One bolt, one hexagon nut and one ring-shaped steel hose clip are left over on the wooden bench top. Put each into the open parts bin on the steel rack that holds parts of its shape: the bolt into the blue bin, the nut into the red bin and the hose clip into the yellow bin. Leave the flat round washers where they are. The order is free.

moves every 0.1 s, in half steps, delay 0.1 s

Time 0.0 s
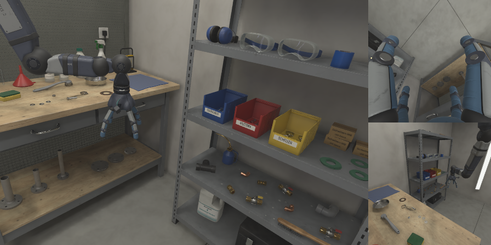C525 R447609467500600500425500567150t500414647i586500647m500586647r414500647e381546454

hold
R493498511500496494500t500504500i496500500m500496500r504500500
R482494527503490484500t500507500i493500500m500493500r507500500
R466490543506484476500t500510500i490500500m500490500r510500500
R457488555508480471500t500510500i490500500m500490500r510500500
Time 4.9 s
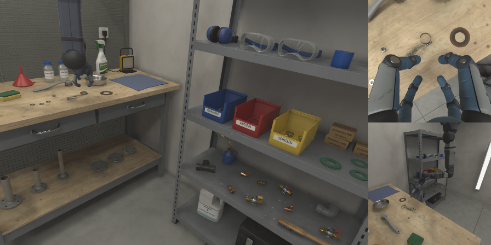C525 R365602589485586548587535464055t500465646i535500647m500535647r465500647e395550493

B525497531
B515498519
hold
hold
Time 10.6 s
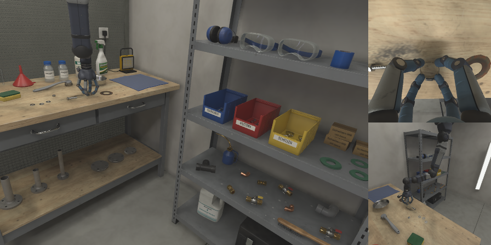C525 R365623605498600508600502508036t500474647i525500647m500527646r474500646e387548538

R533454487529530514500
R543456483527538514500
R551460484523540514500
R559466489521542512500
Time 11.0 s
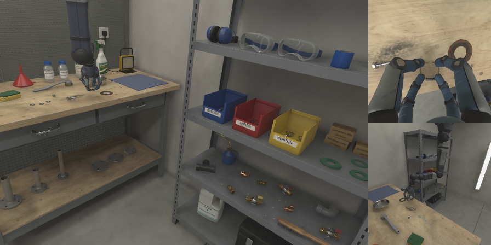C525 R372613603493596529599511489036t500474647i525500647m500527646r474500646e393551520

R567472491517544511500
R573476492515544511500
R579480494513544509500
R581486495511546509500
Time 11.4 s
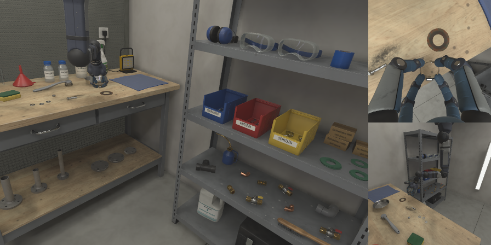C525 R386606601496590543589523460036t500474647i525500647m500527646r474500646e394550507

R585488497509546507500
R589492497505546506500
R591494495504546506500
R585498495504542506500
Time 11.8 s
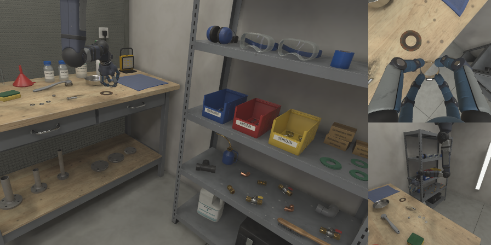C525 R404604600506587549568532434036t500474647i525500647m500527646r474500646e391550503

R571498494504534504500
R542498497502520502500
R514500499
hold
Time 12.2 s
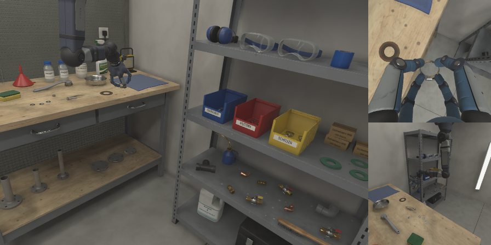C525 R419603599515586548549536420036t500474647i525500647m500527646r474500646e389550505

hold
hold
B499497499
B497493497
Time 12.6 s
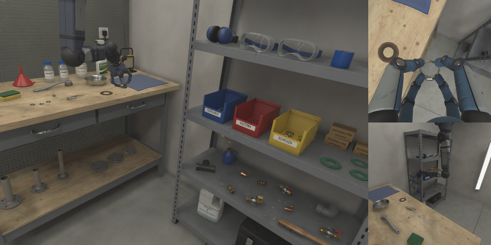C525 R419603599515586548549536420036t500474647i525500647m500527646r474500646e389550505

B495487496
B493481494
B492475492
B490470490
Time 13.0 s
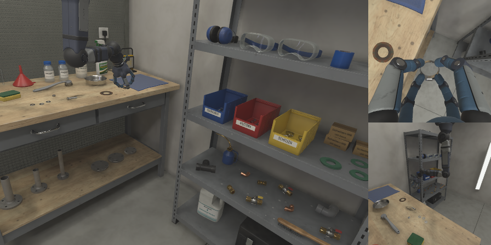C525 R425603596516586548548536420036t500474647i525500647m500527646r474500646e394550503

B488466489
Rt500507497i490501496m501491497r508499497 B486461488
B485457486
B483453484
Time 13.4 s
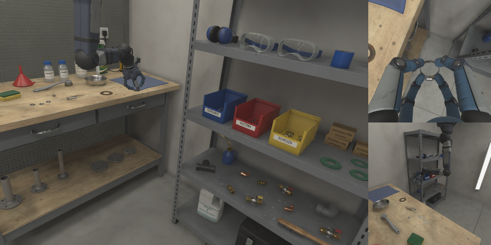C525 R442603590517586547545536418036t500475646i525500646m500527646r474500646e408550497

B482449483
B480445483
B479442482
B478439480
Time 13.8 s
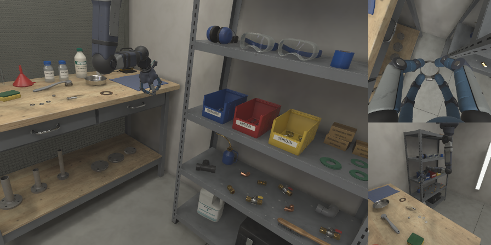C525 R468603578520586546541536416036t500475646i525500646m500527646r474500646e429550487

B478437479
B477435479
B476433478
B475432478
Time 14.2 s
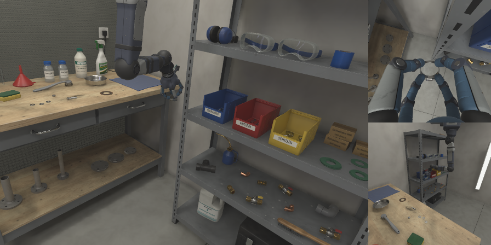C525 R498603562522586545536536414036t500475646i525500646m500527646r474500646e454550474

B475431478
B475431478
B475431477
B475432478
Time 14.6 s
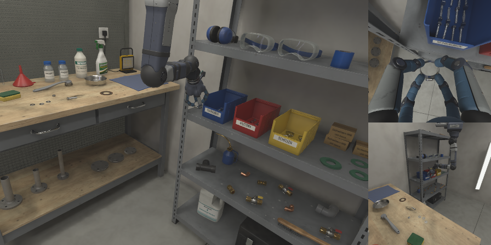C525 R531603542525586543530536411036t500475646i525500646m500527646r474500646e480550457

B476433478
B477435479
B477437479
B478439480
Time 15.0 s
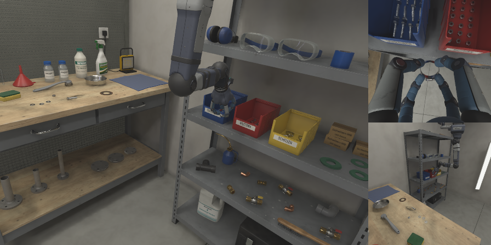C525 R561603521528586542524536410036t500475646i525500646m500527646r474500646e505550439

B479441481
B480444482
B481448483
B483452484
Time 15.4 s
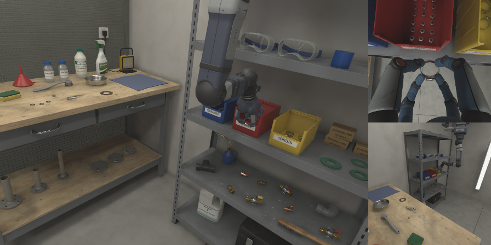C525 R587603500531586540518536408036t500475646i525500646m500527646r474500646e526550422

B485456486
B486460487
B487464488
B489469490
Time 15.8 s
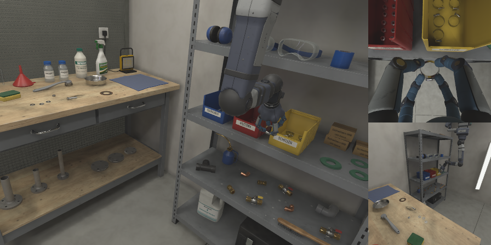C525 R605603483532586538514536408036t500475646i525500646m500527646r474500646e541550409

B491475492
B493480494
B495485495
B497491497
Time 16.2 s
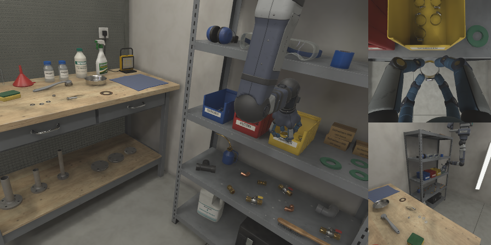C525 R615603473533586538512536407036t500475646i525500646m500527646r474500646e549550400

B499496499
hold
hold
hold
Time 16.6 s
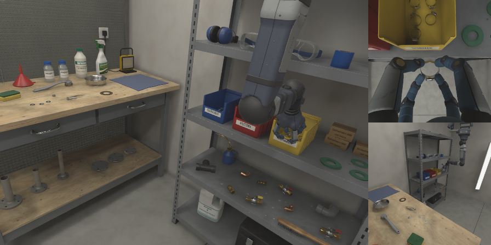C525 R618603471534586537511536407036t500475646i525500646m500527646r474500646e551550398

hold
R517500534
R533500567
R544500580
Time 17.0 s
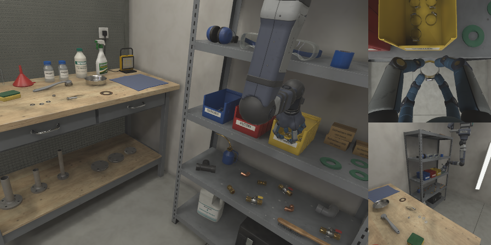C525 R619603473534587537511536407036t500475646i525500646m500527646r474500646e553550400

R542508574
R548516572
R549524568500498500500
R547538560
